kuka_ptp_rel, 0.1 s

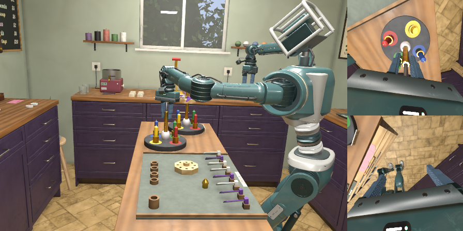R joints -21 128 34 113 -55 82 -141, 383 -291 1140, 0 0 -100, 0 -100 0, 110. L joints 91 43 -85 75 89 -97 127, 551 290 1027, 0 1 -100, 100 8 0, 25. Torso joints 420. Base. Camera -249 1377 1368, 56 -80 -24, -81 -58 4

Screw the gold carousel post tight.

L: PTP_REL {A1 -0.22, A2 -0.01, A3 0.50, A4 -0.23, A5 -0.07, A6 -0.33, A7 7.95}
